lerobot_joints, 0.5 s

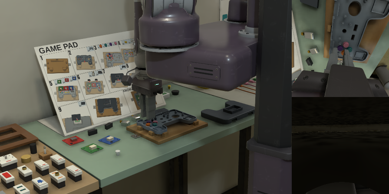R joints 24 71 19 60 18 17 -37, 552 -387 37, 25 -2 -97, -6 -100 0, 17. L joints -43 36 58 71 0 14 -61, 319 -50 56, 0 0 -100, -97 23 0, 17. Torso joints 810. Base. Camera -493 962 546, 60 -74 -32, -78 -62 -4
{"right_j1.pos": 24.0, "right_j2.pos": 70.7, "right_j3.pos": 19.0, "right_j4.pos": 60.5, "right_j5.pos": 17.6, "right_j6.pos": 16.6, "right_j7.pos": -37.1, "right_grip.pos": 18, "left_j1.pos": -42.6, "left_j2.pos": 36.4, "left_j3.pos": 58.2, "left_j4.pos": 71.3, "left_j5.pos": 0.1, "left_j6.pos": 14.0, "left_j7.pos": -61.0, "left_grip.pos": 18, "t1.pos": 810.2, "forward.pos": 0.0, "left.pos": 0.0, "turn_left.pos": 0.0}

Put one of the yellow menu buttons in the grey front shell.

{"right_j1.pos": 22.2, "right_j2.pos": 61.4, "right_j3.pos": 19.1, "right_j4.pos": 72.8, "right_j5.pos": 0.5, "right_j6.pos": 25.5, "right_j7.pos": -17.8, "right_grip.pos": 12, "left_j1.pos": -28.1, "left_j2.pos": 24.1, "left_j3.pos": 66.6, "left_j4.pos": 87.5, "left_j5.pos": 1.7, "left_j6.pos": 1.8, "left_j7.pos": -77.1, "left_grip.pos": 30, "t1.pos": 810.2, "forward.pos": 0.1, "left.pos": 0.0, "turn_left.pos": 0.0}
